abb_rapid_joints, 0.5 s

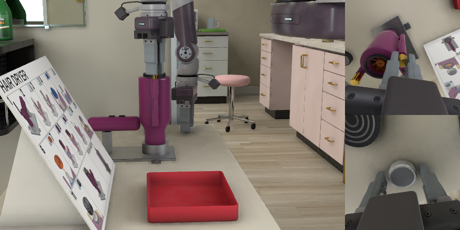R joints 15 62 32 92 -2 -6 2, 356 -268 20, 0 0 -100, -26 -96 0, 62. L joints -21 33 33 79 0 35 163, 463 38 226, 0 0 -100, 61 79 0, 16. Torso joints 824. Base. Camera 499 1253 361, -6 -98 -20, -100 7 0
T_ROB_R: MoveAbsJ [15.0,62.0,31.6,92.0,-1.9,-5.6,2.1], vmax, fine, tool0;
T_ROB_R: g_MoveTo 62.0;
T_ROB_L: MoveAbsJ [-20.6,32.7,33.4,79.2,-0.3,34.6,163.0], vmax, fine, tool0;
T_ROB_L: g_MoveTo 16.1;
Set_torso [824.0];
Set_base [0.0,0.0,0.0];

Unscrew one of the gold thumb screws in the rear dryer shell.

T_ROB_R: MoveAbsJ [15.0,52.7,31.7,99.4,-2.5,-3.9,2.7], vmax, fine, tool0;
T_ROB_L: MoveAbsJ [-20.6,32.1,33.7,79.8,-0.6,33.8,134.2], vmax, fine, tool0;
T_ROB_L: g_MoveTo 31.1;
Set_base [-0.1,0.1,0.0];
